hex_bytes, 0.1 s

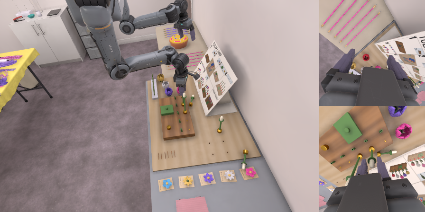R 36 769 834, 0 100 0, 28 0 96, 30. L 106 631 1219, 17 99 3, 68 -10 -73, 94. Base. Camera 928, -10 72 69, 99 13 0

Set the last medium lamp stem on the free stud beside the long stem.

7FE7FE7CC8007FF6CDAF9800800800800800800000800800800
